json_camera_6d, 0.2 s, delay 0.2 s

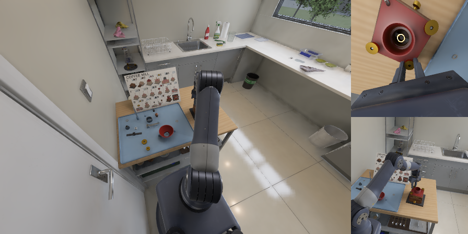R 164 -114 939, 0 65 76, -53 65 -55, 23. Base. Camera 748, 0 -64 -76
{"arm": {"position": [0.164, -0.114, 0.939], "rotation": [0.849, 0.399, -0.345, -0.528, 0.647, -0.551], "gripper": 0.023}, "base": [0.000, 0.000, 0.000]}

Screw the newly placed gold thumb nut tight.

{"arm": {"position": [0.163, -0.114, 0.939], "rotation": [0.185, 0.745, -0.641, -0.983, 0.146, -0.114], "gripper": 0.038}, "base": [0.000, 0.000, 0.000]}
